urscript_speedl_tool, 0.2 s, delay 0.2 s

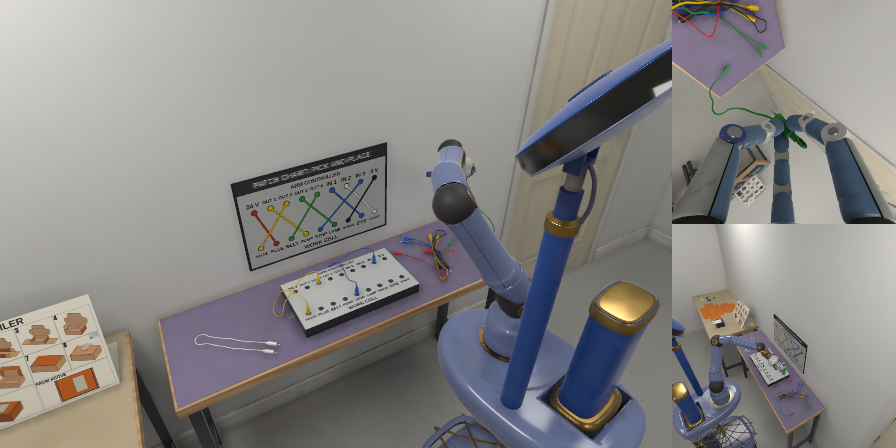R 394 740 1327, 36 68 64, 33 -73 59, 6, tips 0 -9 144, 13 5 146, -11 3 146. Base. Camera 1157, -3 57 82, 100 6 0

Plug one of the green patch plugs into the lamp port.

speedl(in_tool([0.118, -0.187, -0.062, -0.04, -0.09, 0.10]), a=5)
rq_move(255)
set_thumb([0.000, 0.000, 0.000])
set_index([0.000, 0.000, 0.000])
set_middle([0.000, 0.000, 0.000])
set_base([0.000, 0.000, 0.00])
